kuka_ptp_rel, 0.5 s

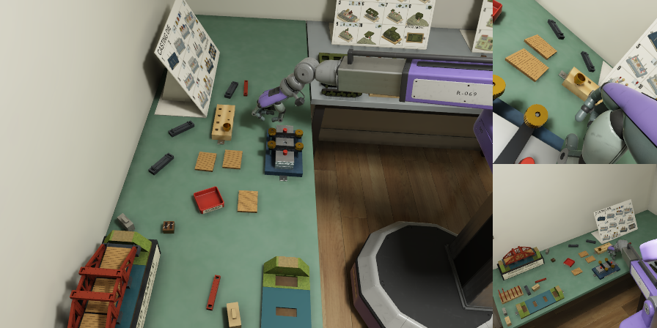R joints 20 78 155 15 -45 -24, 739 -198 63, -4 2 -100, 100 -5 -4, 7, tips 18 30 104, 18 66 105, 6 36 85, -9 31 78, -18 33 69. Torso joints 702. Base. Camera 758 807 975, 3 -66 -75, -100 -7 2

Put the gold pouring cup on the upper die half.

PTP_REL {A1 -5.40, A2 0.68, A3 91.3, A4 -14.63, A5 2.27, A6 24.36}
SET_middle({middle_x 0.1, middle_y -0.4, middle_z 1.3})
